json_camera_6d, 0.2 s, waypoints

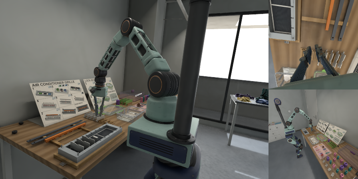R -244 160 1029, -8 98 17, -99 -9 7, 17. Base. Camera 1211, 8 -98 -17
{"arm": {"position": [-0.244, 0.160, 1.029], "rotation": [-0.089, 0.162, -0.983, -0.993, -0.094, 0.075], "gripper": 0.017}, "base": [0.000, 0.000, 0.000]}

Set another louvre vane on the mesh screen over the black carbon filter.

{"arm": {"position": [-0.247, 0.151, 1.083], "rotation": [-0.320, 0.145, -0.936, -0.944, -0.137, 0.301], "gripper": 0.017}, "base": [0.000, 0.000, 0.000]}
